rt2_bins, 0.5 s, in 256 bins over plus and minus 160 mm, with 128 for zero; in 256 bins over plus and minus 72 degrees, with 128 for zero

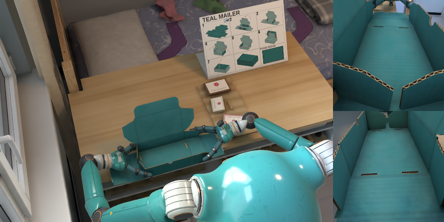R 430 39 833, -2 95 -31, 100 2 0, 126, tips 0 -75 145, 12 74 146, -12 71 146. L 433 277 831, 1 -95 -30, -100 -1 0, 126, tips 0 85 139, 12 -65 148, -12 -64 147. Base. Camera -610 433 2374, 63 -15 -76, -28 -96 -3

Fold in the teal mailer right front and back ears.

0 128 131 128 129 128 128 53 128 140 132 128 115 131 128 115 131 128 128 128 128 128 128 17 128 128 128 128 128 128 128 128 128 128 128 128
